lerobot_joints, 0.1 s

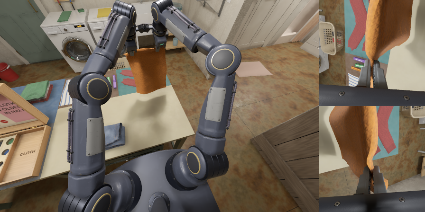R joints 5 43 41 49 -55 80 -68, 670 -190 1195, 42 -1 -91, 91 0 42, 5. L joints -30 63 13 20 -42 86 -61, 672 -42 1193, 42 0 -91, -91 0 -42, 4. Torso joints 554. Base. Head -16 56. Camera 43 -21 1556, 54 -16 -83, -28 -96 0
{"right_j1.pos": 4.6, "right_j2.pos": 43.5, "right_j3.pos": 41.3, "right_j4.pos": 49.1, "right_j5.pos": -55.5, "right_j6.pos": 80.0, "right_j7.pos": -67.9, "right_grip.pos": 5, "left_j1.pos": -30.3, "left_j2.pos": 63.0, "left_j3.pos": 13.2, "left_j4.pos": 20.4, "left_j5.pos": -41.7, "left_j6.pos": 86.5, "left_j7.pos": -60.5, "left_grip.pos": 4, "t1.pos": 553.8, "forward.pos": 0.0, "left.pos": 0.0, "turn_left.pos": 0.0, "pan.pos": -16.2, "tilt.pos": 55.6}

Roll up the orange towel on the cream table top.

{"right_j1.pos": 4.7, "right_j2.pos": 43.4, "right_j3.pos": 41.3, "right_j4.pos": 49.1, "right_j5.pos": -55.5, "right_j6.pos": 79.9, "right_j7.pos": -67.9, "right_grip.pos": 4, "left_j1.pos": -30.2, "left_j2.pos": 62.9, "left_j3.pos": 13.2, "left_j4.pos": 20.5, "left_j5.pos": -41.7, "left_j6.pos": 86.3, "left_j7.pos": -60.5, "left_grip.pos": 0, "t1.pos": 553.8, "forward.pos": 0.0, "left.pos": 0.2, "turn_left.pos": 0.0, "pan.pos": -16.2, "tilt.pos": 55.6}
